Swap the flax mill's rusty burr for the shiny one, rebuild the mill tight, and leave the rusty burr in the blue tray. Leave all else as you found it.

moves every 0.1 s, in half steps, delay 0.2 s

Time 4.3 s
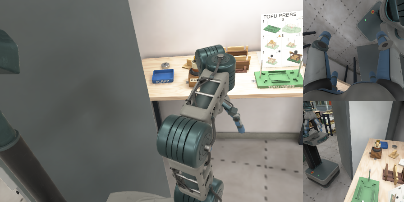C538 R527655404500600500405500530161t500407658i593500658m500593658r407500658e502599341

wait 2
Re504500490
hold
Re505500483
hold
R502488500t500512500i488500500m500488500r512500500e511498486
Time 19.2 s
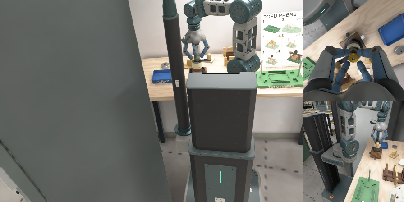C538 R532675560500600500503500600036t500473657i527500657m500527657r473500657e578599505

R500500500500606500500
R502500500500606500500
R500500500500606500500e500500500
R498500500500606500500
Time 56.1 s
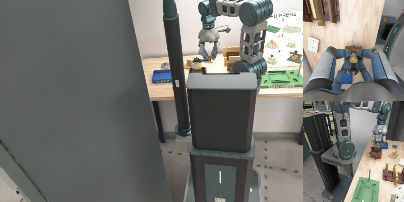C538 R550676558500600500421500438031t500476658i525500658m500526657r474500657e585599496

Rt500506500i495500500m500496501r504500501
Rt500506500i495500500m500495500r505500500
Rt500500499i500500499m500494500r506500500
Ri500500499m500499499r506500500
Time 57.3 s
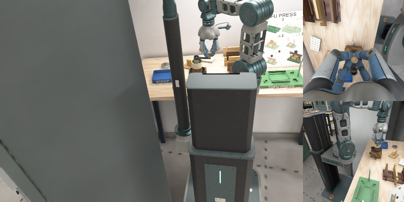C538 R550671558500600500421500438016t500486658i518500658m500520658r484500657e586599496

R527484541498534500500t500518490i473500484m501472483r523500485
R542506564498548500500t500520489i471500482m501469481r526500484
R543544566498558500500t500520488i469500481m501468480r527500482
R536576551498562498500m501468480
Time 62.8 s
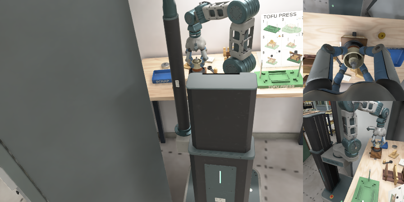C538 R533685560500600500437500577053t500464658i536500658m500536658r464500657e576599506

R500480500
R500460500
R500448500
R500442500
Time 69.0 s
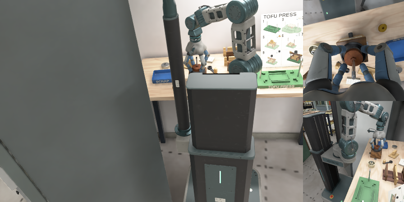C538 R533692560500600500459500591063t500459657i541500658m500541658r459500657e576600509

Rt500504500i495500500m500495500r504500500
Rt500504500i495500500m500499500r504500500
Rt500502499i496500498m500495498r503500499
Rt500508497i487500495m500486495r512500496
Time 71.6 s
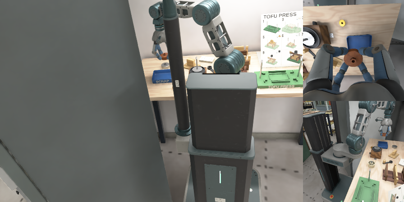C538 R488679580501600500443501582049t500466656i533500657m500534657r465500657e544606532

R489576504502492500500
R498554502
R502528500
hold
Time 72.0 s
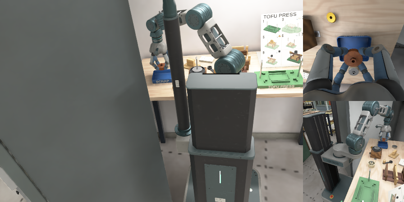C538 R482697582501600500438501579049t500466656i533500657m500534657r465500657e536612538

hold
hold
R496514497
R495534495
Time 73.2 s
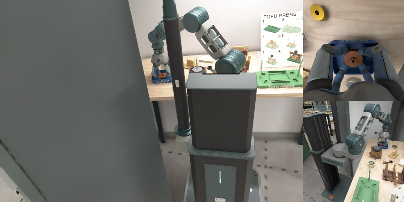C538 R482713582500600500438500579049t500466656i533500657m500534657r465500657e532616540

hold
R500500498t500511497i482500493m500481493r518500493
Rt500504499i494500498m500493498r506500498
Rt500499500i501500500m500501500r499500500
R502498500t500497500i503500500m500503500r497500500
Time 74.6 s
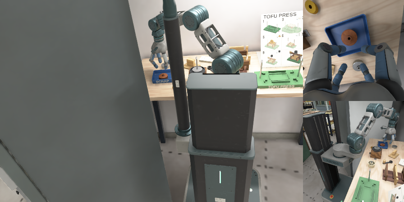C538 R484700598500600500469500595066t500458657i543500657m500542658r458500657e532617547

R508524546502530500500
R503518521502514500500
hold
R500500500502500500500
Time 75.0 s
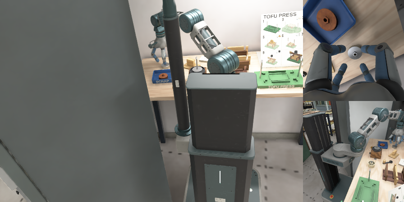C538 R487703614500600499502501600066t500457658i543500657m500542658r458500657e528624557

hold
R500502500
R500514500
R500528500e501516506
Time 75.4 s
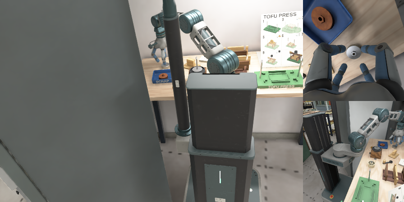C538 R487704615500600500504500600066t500457658i543500657m500542658r458500657e528624557

R500536500
R500536500
R498530500
R498522500
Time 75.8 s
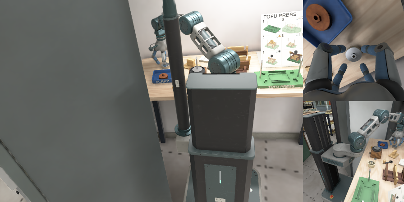C538 R487709615500600500504500600066t500457658i543500657m500542658r458500657e528627558

R500512500
hold
hold
hold
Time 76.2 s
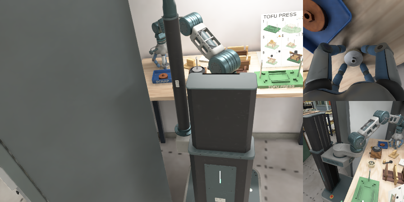C538 R487714615500600500504500600066t500457658i543500657m500542658r458500657e528629559

Rt500506500i495500500m500495500r504500501
hold
Rt500506500m500495500r504500500
Rt500506500i495500500m500495500r506500500
Rt500506500i495500500m500495500r506500500
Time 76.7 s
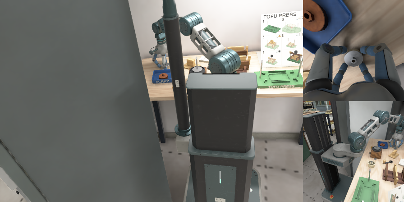C538 R487714615500600500504500600057t500462658i539500657m500539658r461500658e528629559

Rt500501499m500499500r505500500
Rt500505498i496500499m500494498r505500498
R500502500t500511496i486500495m500484494r514500494
Rt500517494i477500491m500476490r523500490
R500496500t500518493i476500490m500474489r525500489
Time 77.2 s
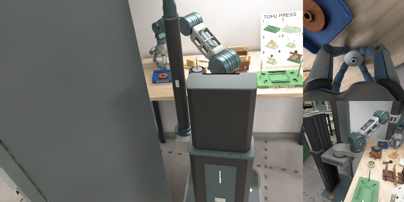C538 R487714615500600500504500600052t500465658i536500658m500536658r464500658e528628559

R500480500r524500490
R500458500500502500500
R503430496500508500500
R505408493500514500500
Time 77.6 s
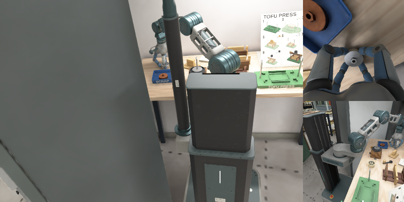C538 R487712615500600500504500600050t500467657i535500657m500535657r466500657e528628559

R510396488500518500500
R516396478500518500500
R526400468500518500500
R535406459500520500500
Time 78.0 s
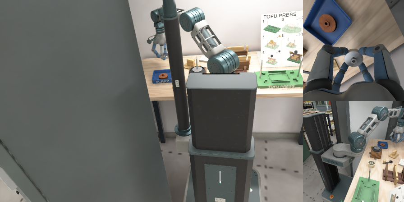C538 R488693613500600500514500599050t500467657i535500657m500535657r466500657e530622555

R543416449500520500500
R549428439498518500500
R557442431498518500500
R562454425498518500500
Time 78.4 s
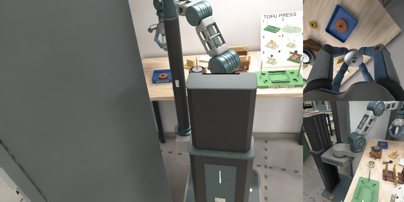C538 R496675604499600501528499596050t500467657i535500657m500535657r466500657e537612546

R565466420498518500500
R565474420498518500500
R567484418500520498500e573480427
R567490416500520498500e575486428
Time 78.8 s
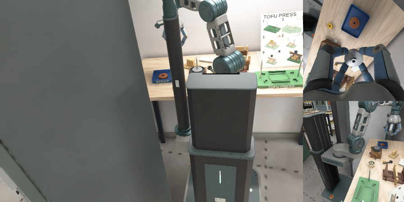C538 R509666588499600500541500591050t500467657i535500657m500535657r466500657e551603532

R569496417498518500500e572488425
R565500420498518502500
R557508427498516500500
R552512436498514500500
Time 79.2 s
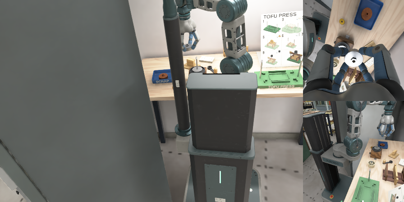C538 R524665571500600501553499585050t500467657i535500657m500535657r466500657e567600516

R531522463498508500500
R511526486498504500500
R500518498
hold
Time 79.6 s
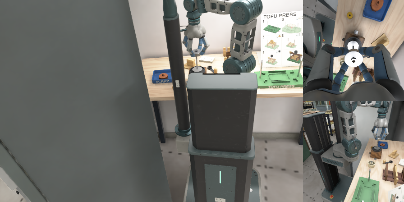C538 R533669560500600501560500580050t500467657i535500657m500535657r466500657e578599504

hold
hold
R498498500t500516494i476501490r524501490
R498500500
R498510500
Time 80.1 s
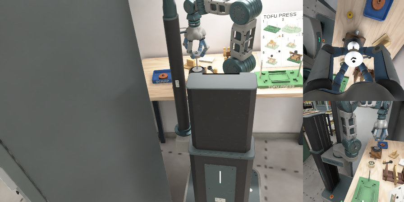C538 R533671560500600500561500579050t500467657i535500657m500535657r466500657e578599504

R500520498
R500524498
R500522500
R500512500
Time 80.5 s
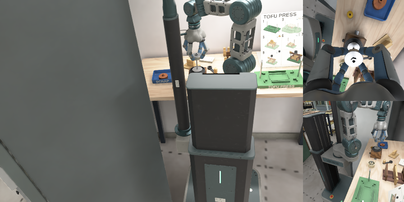C538 R532674560500600500561500579050t500467657i535500657m500535657r466500657e578599504

hold
hold
R500514500
R500530500
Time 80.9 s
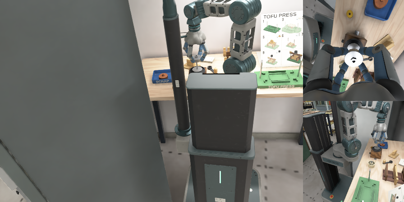C538 R532677560500600500561500579050t500467657i535500657m500535657r466500657e578599505

R498540500
R498540500
R498538502i476501489r524501490
R496534501i476501489r524501490
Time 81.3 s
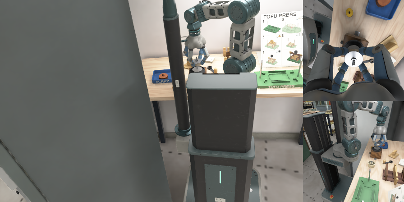C538 R532684560500600500561500579050t500467657i534500657m500535657r466500657e577599506

R496526501i476501490r524501490
R498518502i477501490r524501490
Ri477501490r524501490
Ri477501490r524501490
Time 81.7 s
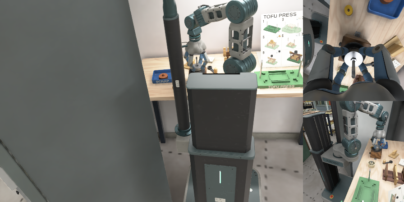C538 R532691560500600500561500579050t500467657i534500657m500536657r465500657e575599508

Ri477501490r524501490
Ri477501490r524501490
R496502499t500512496i482501493m500480493r519501493
Rt500504499i494500498m500493498r506500498
Rt500499500i501500500m500501500r499500500
R498500502t500497500i503500500m500503500r497500500
R498498502t500495500i505500500m500504500r496500500
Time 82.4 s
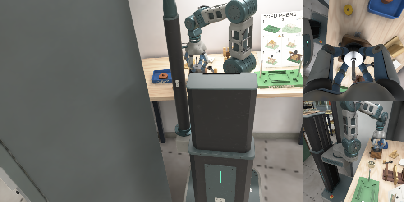C538 R532692560500600500561500579051t500466657i534500657m500536657r465500657e575599508

R500480500t500491500i508500500m500507500r493500500
R500458500t500493500m500505500r493500500
R500434498r497500500
R502420498
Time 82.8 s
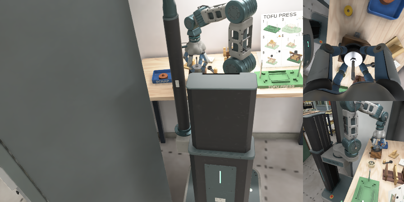C538 R532690560500600500561500579062t500460657i539500657m500541658r459500657e575599508

R511418498500502500500
R523426494498504500500
R554452483498508498500
R584480474500512498500
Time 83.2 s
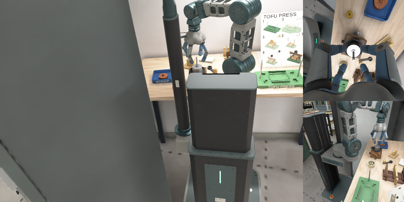C538 R532675560499600501561500579069t500456657i543500657m500544658r456500658e578599504

R597500468500516500500
R597512468498516500500
R592528471498514500500
R584546474500514498500e521502451
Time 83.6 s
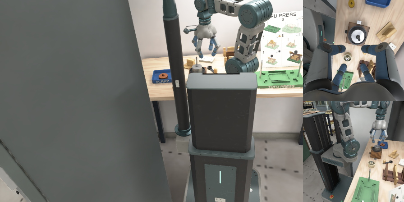C538 R548669555499600501567500574069t500456657i543500657m500544658r456500658e586601493

R571564478500514498500e514498466
R556578481500514500500
R539588488500514500500
R524588492500514498500
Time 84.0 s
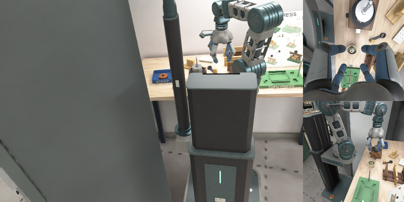C538 R566678549500600500575500566069t500456657i543500657m500544658r456500658e590601482

R513574496500512498500e500492526
R504554499500508500500e501492527
R502530498
hold
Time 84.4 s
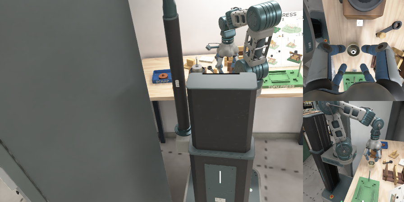C538 R572696548500600500581500559069t500456657i543500657m500544658r456500658e589600485

hold
hold
R500516500
R500534500
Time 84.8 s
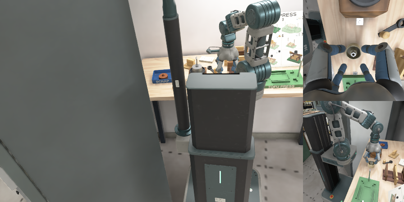C538 R572700548500600500582500558069t500456657i543500657m500544658r456500658e589599487

R500544500
R500544500
R500538500
R500530500
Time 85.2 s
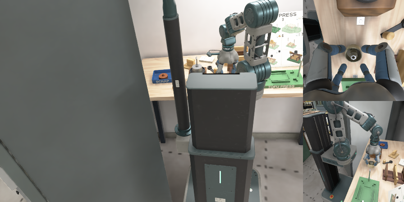C538 R572706548500600500582500558069t500456657i543500657m500544658r456500658e588599491

hold
R500504500
hold
hold
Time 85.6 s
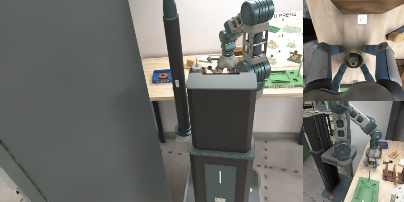C538 R572712548500600500582500558069t500456657i543500657m500544658r456500658e587599496

R498500500t500505500i496500501m500495500r505500500
hold
Rt500505500i496500500m500495500r505500500
Rt500505500i495500500m500495500r505500500
Rt500505500i495500500m500495500r505500500
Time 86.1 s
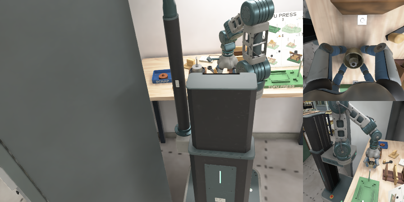C538 R572712548500600500582500558060t500461657i540500658m500540658r460500657e586599496

Rt500505500i495500500m500495500r505500500
Rt500499500i495500500m500500499r500500499
Rt500503499i495500498m500494498r506500498
Rt500509497i487500495m500485495r514500495
R500498500t500515495i480500492m500478492r522500492
R500482500t500515494i479500491m500477491r523500491
R500460500500498500500t500514495i479500492
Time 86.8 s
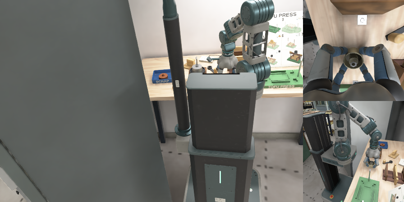C538 R572712548500600500582500558053t500465657i535500657m500536657r463500657e586599496

R498438500500492500500
R496420501500486500500
R491406503500482500500e519500459
R487400504500480500500
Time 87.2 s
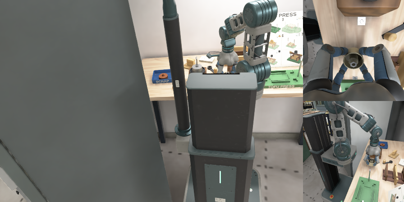C538 R572705548500600500580500560051t500466657i534500657m500536657r464500657e588599490

R479400504500480500500
R467404515500480500500
R455410516498480500500
R444418519498478500500
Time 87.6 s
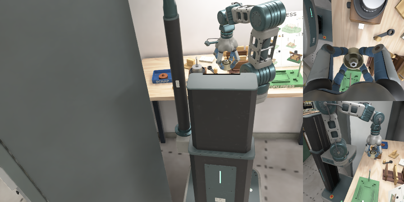C538 R569684548500600501571500570051t500466657i534500657m500536657r464500657e592600482

R429434524498478500500
R416452530500480500500
R407472531500480500500
R403490530500480500500
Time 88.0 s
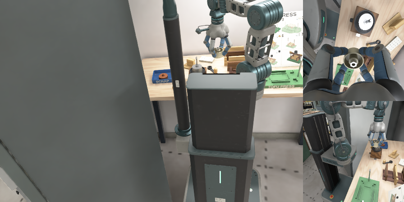C538 R557667552500600500559500580051t500466657i534500657m500536657r464500657e590600488

R412506527500482500500
R429516522500484500500
R461524514
R487530506500496502500
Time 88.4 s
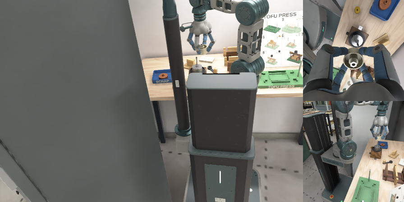C538 R538664558500600500547500588051t500466657i534500657m500536657r464500657e582599501

R500520500
hold
hold
R500500500
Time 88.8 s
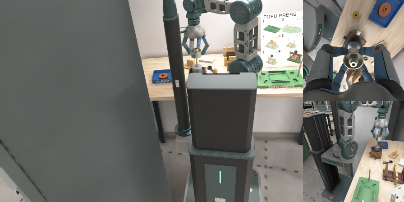C538 R532669560500600499543500590051t500466657i534500657m500536657r464500657e579599505

R498504500
R498512500
R500518498
R502522498
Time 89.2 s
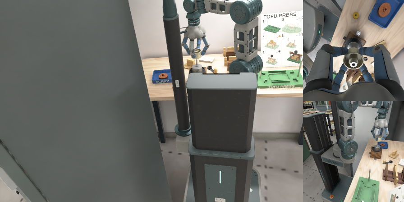C538 R532670560500600500543500590051t500466657i534500657m500536657r464500657e579599505

R500524500
R500524500m499477491
R500522500m499477491
R500514500m499478491
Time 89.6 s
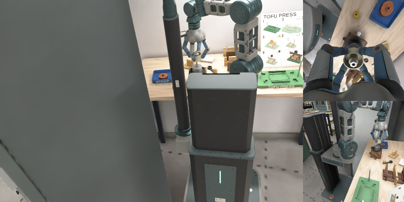C538 R532675560500600500543500590051t500466657i534500657m500536657r464500657e579599505

R500504500m499478491
Rm499478491
Rm498478492
R500500500m498478492
R500508500500498500500m498478492
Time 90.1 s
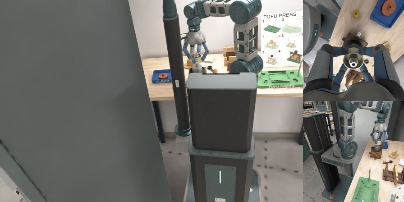C538 R532677560500600500543500590051t500466657i534500657m500536657r464500657e578600506

R500518500500494500500m498478492
R500522500500494500500m498478491
R500522500502494500500m498478491
R500516500m498478492
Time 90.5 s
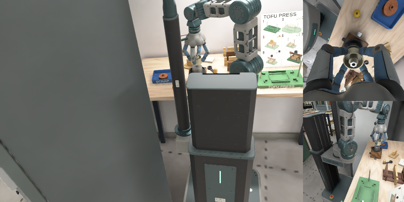C538 R532680560500600500541500591051t500466657i534500657m500536657r464500657e578600506

R500510500500498500500m498478492
R498506502m498478492
R496504501m498478492
R496504501m498478491
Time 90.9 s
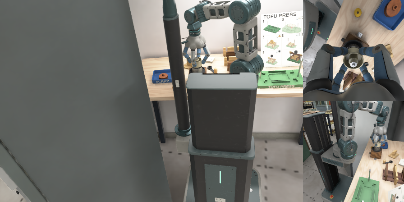C538 R532683560500600500539500592051t500466657i534500657m500536657r464500657e578600506

R496504501m498478491
R498508502m498478492r522500492
R498512502m498478492
R498510502m498478491
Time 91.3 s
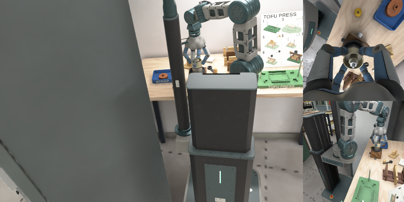C538 R532684560500600500539500592051t500466657i534500657m500536657r464500657e577600507

Rm498478491
Rm498478491
Rm498478491
Rt500510496i485500494m498483494r517500494
Rt500503499i495500498m499494498r506500498
Rt500499500i501500500m500501500r499500500
Rt500497500i503500500m500503500r497500500
R498498500t500495500i505500500m500505500r495500500
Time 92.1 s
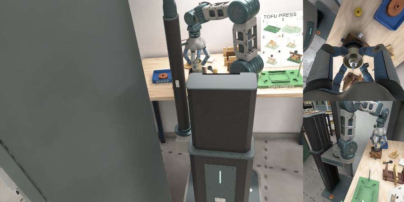C538 R532685560500600500539500592053t500465657i535500657m500536657r463500657e577600507

R498482500t500493500i508500500m500507500r494500500
R500460500i506500500m500505500r495500500
R500438500m500502500r498500500
R506426503500506500500
